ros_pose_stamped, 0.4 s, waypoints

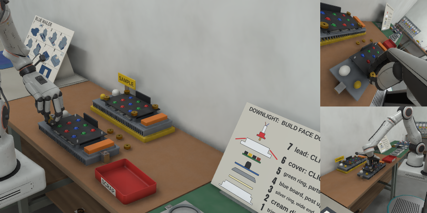R 429 253 76, 0 -1 -100, 20 -98 1, 12, tips 16 50 175, 34 82 177, 8 86 178, -14 62 79, -31 59 72. Base. Camera -460 -1275 909, 64 65 -41, 72 -69 1
pose: {position: {x: 0.4286, y: 0.2531, z: 0.0762}, orientation: {x: 0.995, y: 0.102, z: 0.001, w: 0.004}}
gripper: {position: 0.0123}
thumb: {thumb_x: 0.0164, thumb_y: 0.0503, thumb_z: 0.1754}
index: {index_x: 0.0340, index_y: 0.0819, index_z: 0.1771}
middle: {middle_x: 0.0079, middle_y: 0.0859, middle_z: 0.1776}
ring: {ring_x: -0.0140, ring_y: 0.0615, ring_z: 0.0794}
little: {little_x: -0.0311, little_y: 0.0592, little_z: 0.0720}
base: {forward: 0.0000, left: 0.0000, turn_left: 0.000}

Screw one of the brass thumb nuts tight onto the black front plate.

pose: {position: {x: 0.4281, y: 0.2521, z: 0.0774}, orientation: {x: 0.995, y: 0.101, z: 0.002, w: 0.003}}
gripper: {position: 0.0143}
thumb: {thumb_x: 0.0167, thumb_y: 0.0486, thumb_z: 0.1756}
index: {index_x: 0.0344, index_y: 0.0835, index_z: 0.1772}
middle: {middle_x: 0.0079, middle_y: 0.0872, middle_z: 0.1778}
ring: {ring_x: -0.0142, ring_y: 0.0619, ring_z: 0.0791}
little: {little_x: -0.0306, little_y: 0.0592, little_z: 0.0720}
base: {forward: 0.0000, left: 0.0001, turn_left: 0.000}
